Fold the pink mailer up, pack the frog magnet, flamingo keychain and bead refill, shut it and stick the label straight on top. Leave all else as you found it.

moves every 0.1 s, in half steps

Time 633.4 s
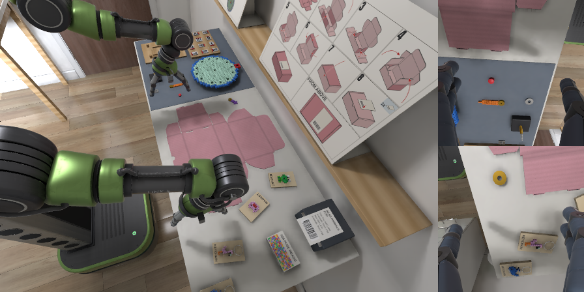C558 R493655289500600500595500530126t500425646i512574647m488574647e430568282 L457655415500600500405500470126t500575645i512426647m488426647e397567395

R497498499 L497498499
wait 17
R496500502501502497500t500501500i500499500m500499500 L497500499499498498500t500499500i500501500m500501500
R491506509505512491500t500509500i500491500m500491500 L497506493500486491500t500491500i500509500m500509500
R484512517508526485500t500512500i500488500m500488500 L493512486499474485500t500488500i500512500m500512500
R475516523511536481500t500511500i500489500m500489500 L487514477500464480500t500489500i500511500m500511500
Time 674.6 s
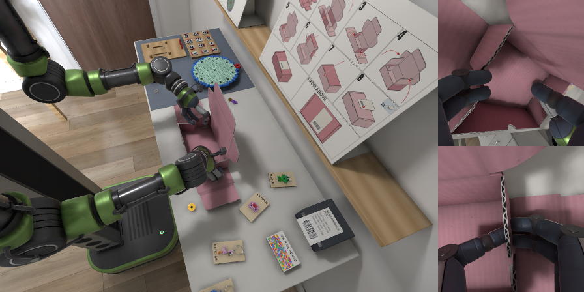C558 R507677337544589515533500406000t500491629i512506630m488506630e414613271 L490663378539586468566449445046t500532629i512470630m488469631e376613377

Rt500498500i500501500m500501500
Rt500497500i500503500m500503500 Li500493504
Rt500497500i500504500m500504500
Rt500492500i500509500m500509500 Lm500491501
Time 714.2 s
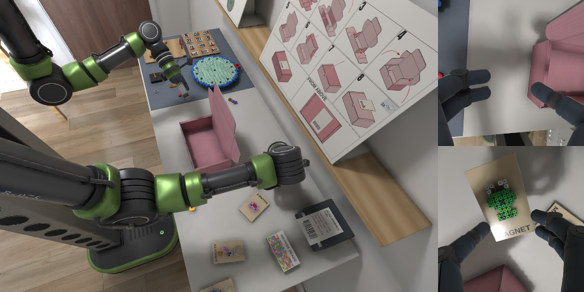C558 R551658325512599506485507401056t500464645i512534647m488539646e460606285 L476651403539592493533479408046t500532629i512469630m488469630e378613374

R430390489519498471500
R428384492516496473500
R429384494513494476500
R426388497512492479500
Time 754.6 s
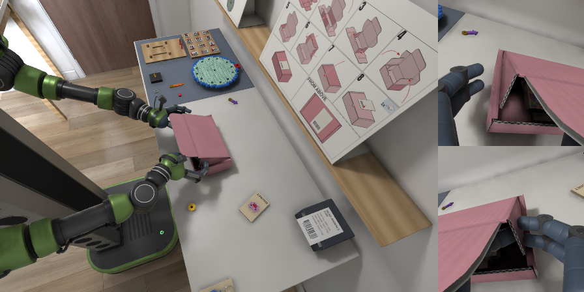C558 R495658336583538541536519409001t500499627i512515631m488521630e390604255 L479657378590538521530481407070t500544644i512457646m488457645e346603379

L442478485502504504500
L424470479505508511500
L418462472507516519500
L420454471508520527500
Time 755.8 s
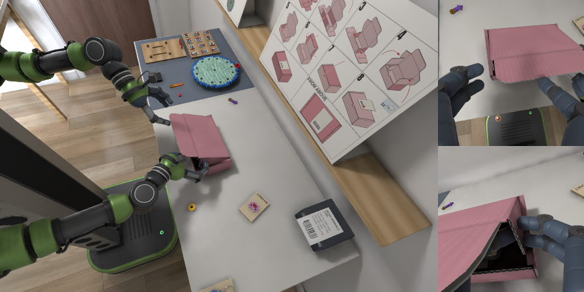C558 R495658336583538541536519409002t500499628i512515632m488521630e390604255 L465634367560580505512497401070t500544644i512457646m488457645e341601379

L602498483497498546500
L607510478497496546500
L608520476496496544500
L608528476495496545500
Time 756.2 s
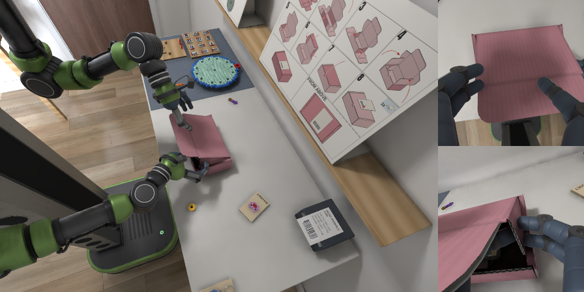C558 R496658336583538541536519409002t500499628i512515632m488521630e390604255 L483636363537593504515498401070t500544644i512457646m488457645e375613381

L602534476494494543500
L595540477494494543500
Rt500502499 L583546479495494540500
L567550484495496536500
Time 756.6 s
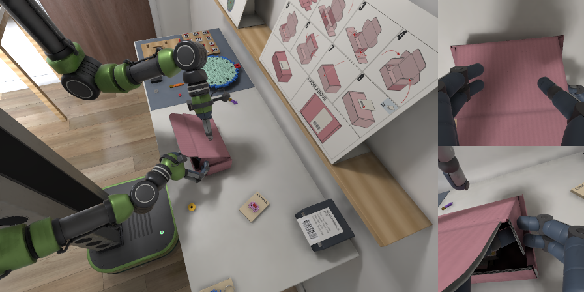C558 R496658336583538541536519409001t500499628i512515631m488521630e390604255 L499644359511599502519500402070t500544644i512457646m488457645e404612380

L541554489496498524500
L518554496
L502538499
hold
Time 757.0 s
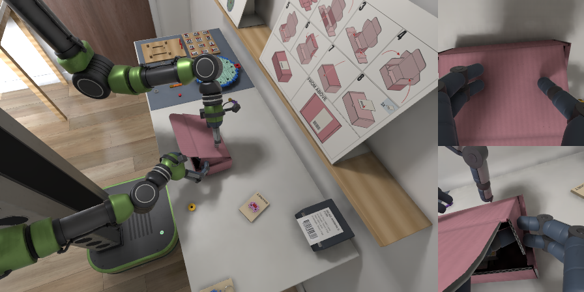C558 R496658336583538541536519409001t500499628i512515632m488521630e390604255 L503652358503600500519500402070t500544644i512457646m488457645e413610380

hold
Rt500501499
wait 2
Rt500501500i500499500 L500500500500498500500
Rt500499500i500501500m500501500 L500500500500496500500
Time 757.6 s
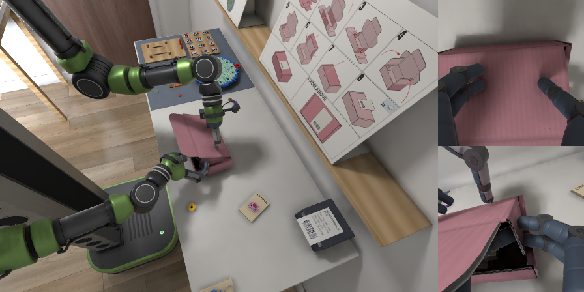C558 R496658336583538541536519409002t500499628i512515632m488521630e390604255 L503652358503600500520500402070t500544644i512457646m488457645e413610380

R496498500t500498500i500503500m500502500
Rt500496500i500504500m500504500 L500498500502496499500
Rt500495500i500505500m500505500 L501498502502496499500
R495496498t500480501i500511499m500512505 L501498502500496500500
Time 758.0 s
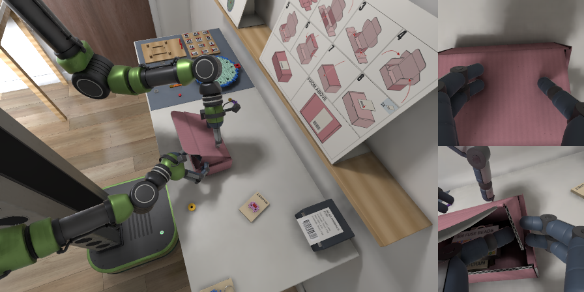C558 R495658336583538541536520409011t500495628i512519632m488525630e390604254 L504652359504600501522500402070t500544644i512457646m488457645e413610380

R481490492t500479501i500513499m500512509
R464482484t500480501i500508499m500510507 L500500500
R438474476497498508500m500503500
R420470471494494516500i500499500m500498495
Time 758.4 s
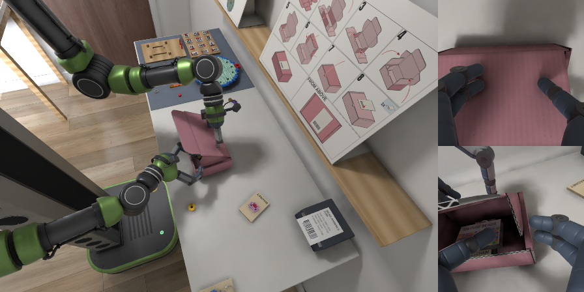C558 R489655333582541541536520409042t500473629i512529631m488535636e386602251 L504652359503600501523500403070t500544644i512457646m488457645e413610380

R413466479490490527500i500499500m500495493
R416464491489486534500t500499500m500494496
R427458506489486538500
R435456513488486541500 Lt500501500
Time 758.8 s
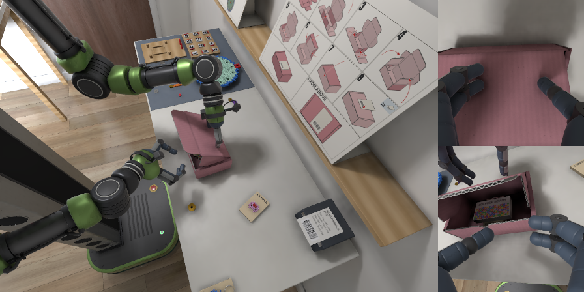C558 R474649332568558544539522411040t500471629i512528631m488529631e379594242 L504652359503600501523500403070t500544644i512457646m488457645e413610380

R447452523487488542500
R454450528487488544500
R465448534485488543500
R474446539485488543500
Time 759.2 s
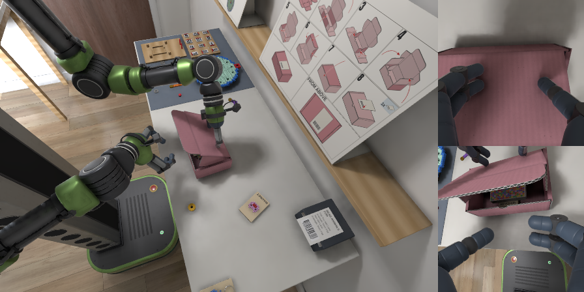C558 R466641337548576543540525412040t500471629i512528631m488529631e382595239 L504652359503600501523500403070t500544644i512457646m488457645e413610380

R480446542483490543500
R486446544483490543500
R493448545482492542500
R497452546482492542500
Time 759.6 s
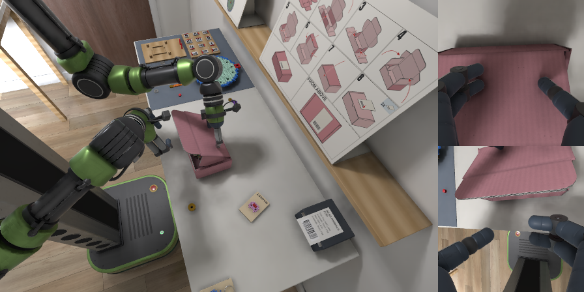C558 R464632344525590537539526412040t500471629i512528631m488529631e394604248 L504652359503600501523500403070t500544644i512457646m488457645e413610380

R503460545480492542500
R511472541479492541500
R523490534483492530500
R530508526491494518500 Lt500500501
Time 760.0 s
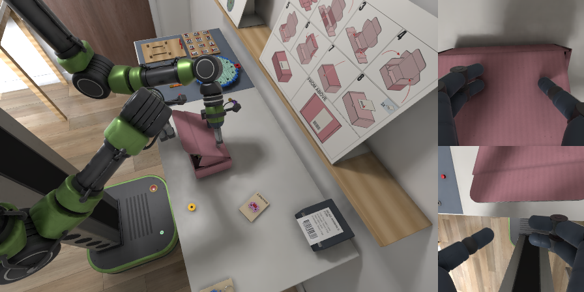C558 R466628351503596527538524411040t500471629i512528631m488529631e411612265 L504653359503600501523500403070t500544644i512457646m488457645e413610380

R522512514495498509500
R510508506499500503500
hold
hold
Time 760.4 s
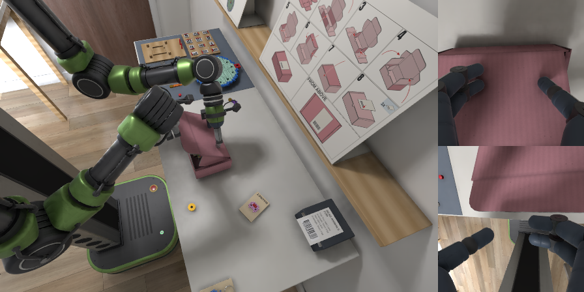C558 R469630352500597526537524410040t500471629i512528631m488529631e415613269 L504652359503600500523500403070t500544645i512457646m488457645e413610380

hold
Lt500500499
hold
hold
R497500499
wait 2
R502514504501500497500
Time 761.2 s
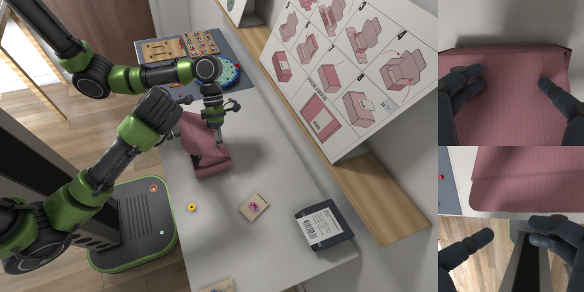C558 R469630352501596526537524410040t500471629i512528631m488529631e415613269 L504653359503600501523500403070t500544644i512457646m488457645e413610380

R505528506501502497500
R511534508501502497500
R514528507
R512518506500500500500 L506502504
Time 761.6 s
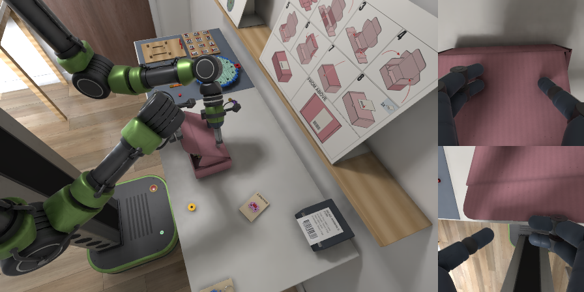C558 R470635354502596527537524410040t500471629i512528631m488529631e415613268 L504652359503600501523500403070t500544644i512457646m488457645e413610380

R504512503499500503500 L515506508500502500500
R496510500498500505500 L531518514495502498500
R492510497498500505500 L542528518488502497500
R492508497498500505500 L547544520480500494500
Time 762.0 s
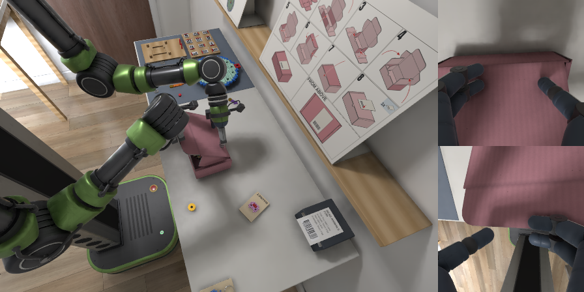C558 R471637354500597526537524410040t500471629i512527630m488529631e415613269 L508655360504600498522497402070t500544644i512457646m488457645e417609380

R492508497498500505500i500501500 L542554520472500493500
R493508499498500505500 L524554513474500492500
R495510498498500505500 L504544505480500494500
R501512502i500501501 L493526499487500495500
